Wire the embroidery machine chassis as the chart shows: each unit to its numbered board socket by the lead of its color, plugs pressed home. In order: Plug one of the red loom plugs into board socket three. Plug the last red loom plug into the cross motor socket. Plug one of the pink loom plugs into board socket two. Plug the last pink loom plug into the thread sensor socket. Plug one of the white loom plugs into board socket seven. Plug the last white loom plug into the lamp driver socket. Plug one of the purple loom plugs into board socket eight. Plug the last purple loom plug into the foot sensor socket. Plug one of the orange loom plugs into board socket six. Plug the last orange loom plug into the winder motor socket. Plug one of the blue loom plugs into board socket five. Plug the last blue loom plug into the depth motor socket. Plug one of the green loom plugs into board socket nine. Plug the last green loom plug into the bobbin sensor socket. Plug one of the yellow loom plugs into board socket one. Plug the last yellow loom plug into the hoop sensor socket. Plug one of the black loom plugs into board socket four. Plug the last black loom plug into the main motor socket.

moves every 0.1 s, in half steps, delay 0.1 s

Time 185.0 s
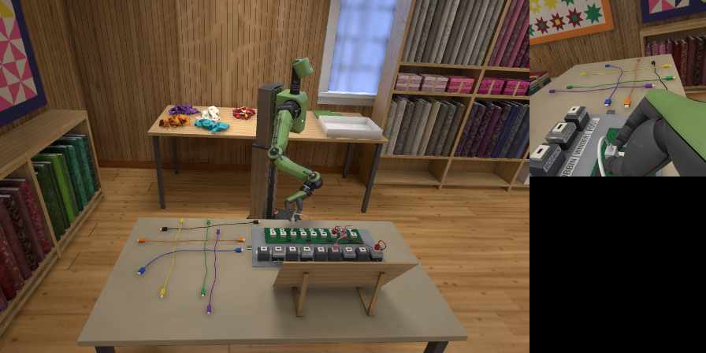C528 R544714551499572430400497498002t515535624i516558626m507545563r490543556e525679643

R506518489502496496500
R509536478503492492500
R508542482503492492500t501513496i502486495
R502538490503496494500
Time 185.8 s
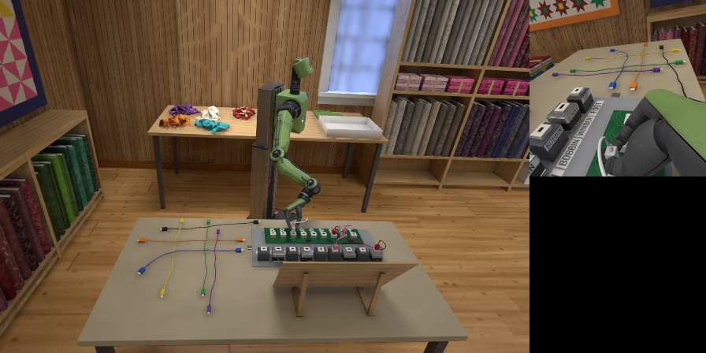C528 R545723547507573432400503493002t515535624i516558626m507545563r490543556e529682644

hold
hold
hold
hold
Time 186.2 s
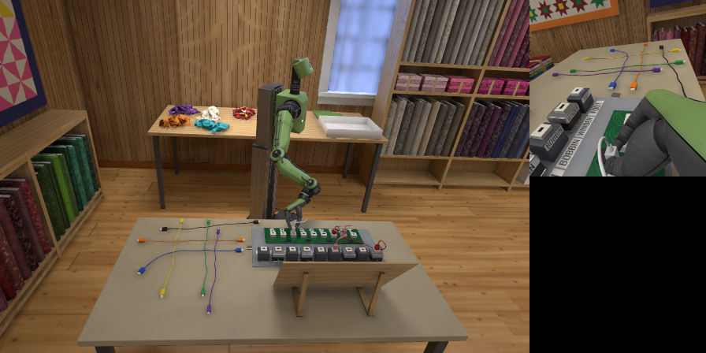C528 R545723547507573432400503493002t515535624i516558626m507545563r490543556e529682644

hold
hold
hold
R500504500500500500500t503515495i503484494
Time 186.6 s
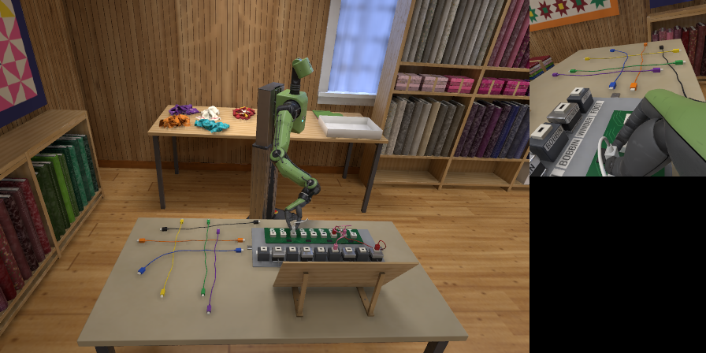C528 R545723547507573432400503493002t515535624i516558626m507545563r490543556e529682644

R500508500501500499500t503518494i503482493
R501510499
R501508501501500499500
R501506504
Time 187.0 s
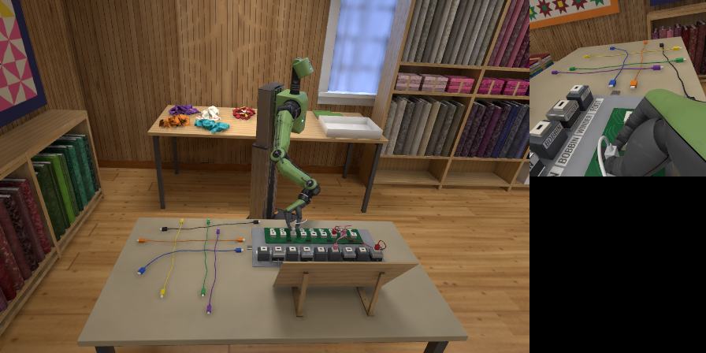C528 R545725547507574433400504493001t515535624i516558626m507545563r490543556e530682644

R503506506
R505506506
R507506507
R505506509
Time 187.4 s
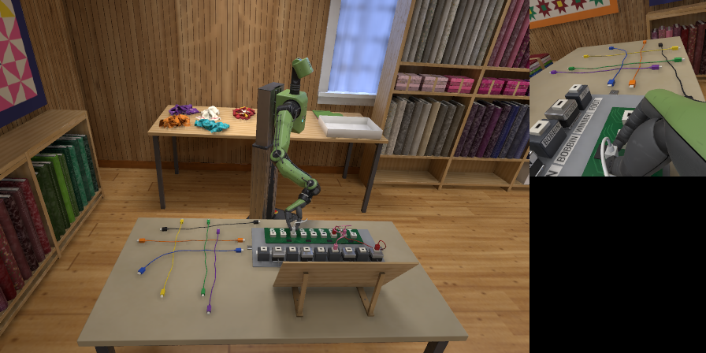C528 R546725548507574433400504493001t515535624i516558626m507545563r490543556e529683644

R504506507
R501504504500500500500
hold
R499506499501498501500
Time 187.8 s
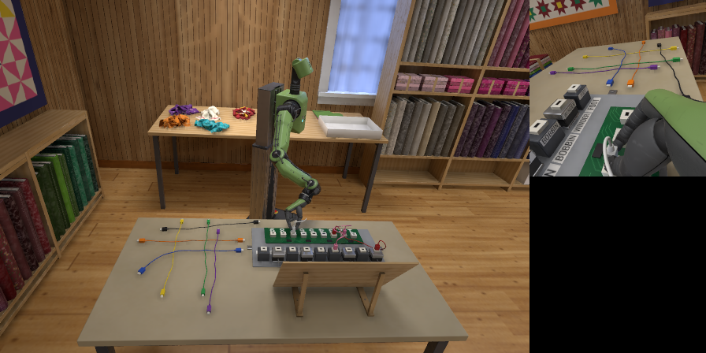C528 R546725549507573432400503494001t516535624i516558626m507545563r490543556e529683645

R499506496
R500508494503498500500
R503512494501496499500t501518493i504481492
R502514496
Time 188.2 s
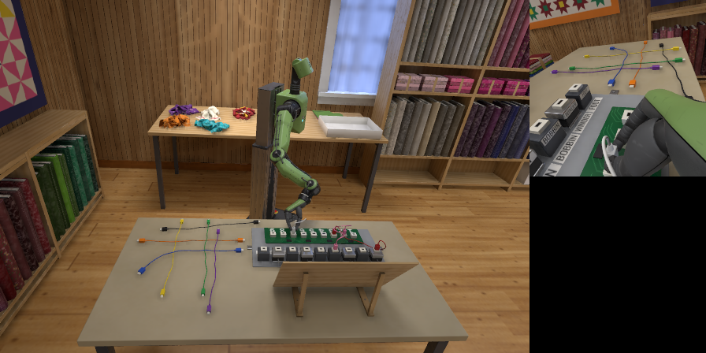C528 R546725548508574433400503492001t516535624i516558626m507545563r490543556e529683644

R501514499501496501500
R500512500
hold
hold
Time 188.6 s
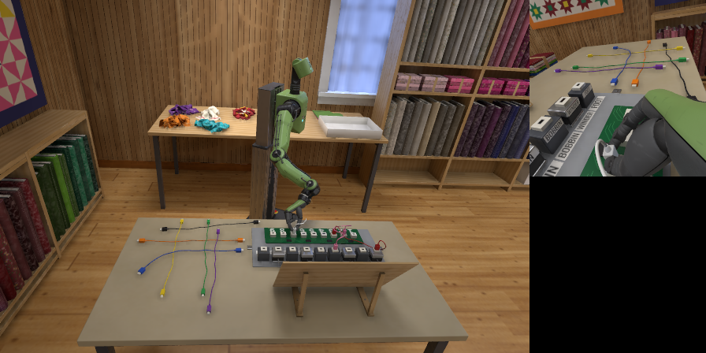C528 R546726548509574433401503490001t516535624i520557625m507545562r490543556e529683645

hold
R497510500500492506500
R494508500495484510500
R494508500497488508500
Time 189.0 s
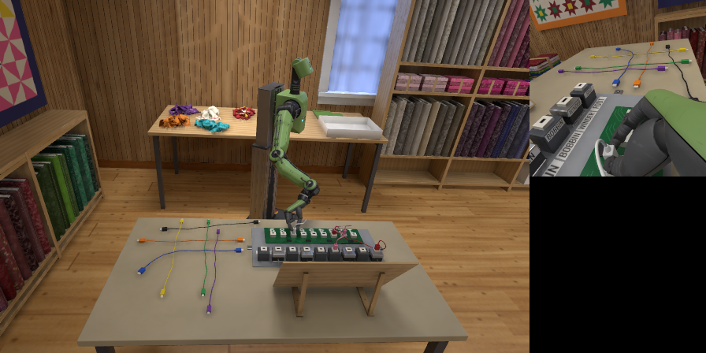C528 R546726548510573432401499484002t516534624i520557625m507545562r490543556e526683645

R497510500501498501500
R499510499505518490500
R499510499508532482500
R500512500507524487500
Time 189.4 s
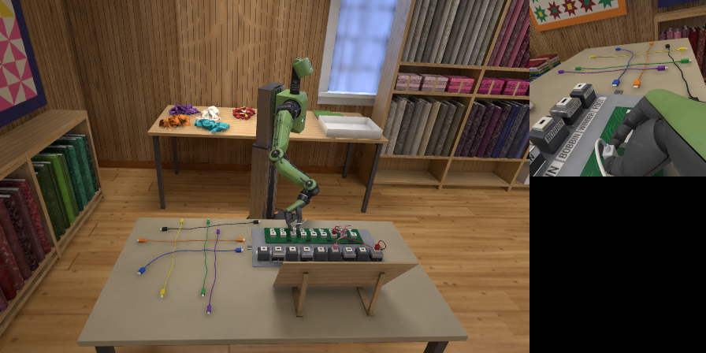C528 R546726548509573432400504491002t516534624i520557625m507545562r490543556e527683645

R500514500504508496500
R497512500501492504500
R497512500500484511500
R497514500500486508500
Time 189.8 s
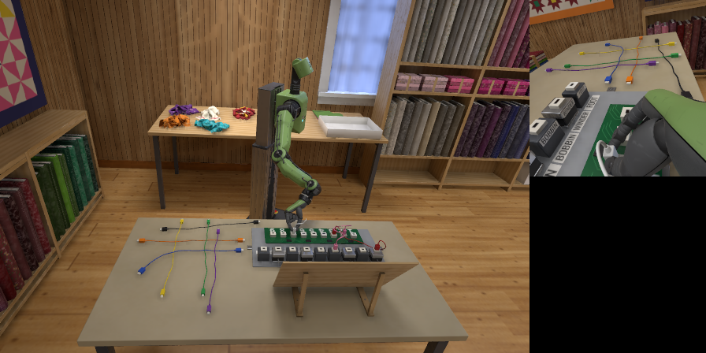C528 R546726548508574433400505494001t516534624i520557625m507545562r490543556e531683644

hold
R497512500
hold
R497510500t501518494i499484494
R497494500501504501500t500516495i498485495
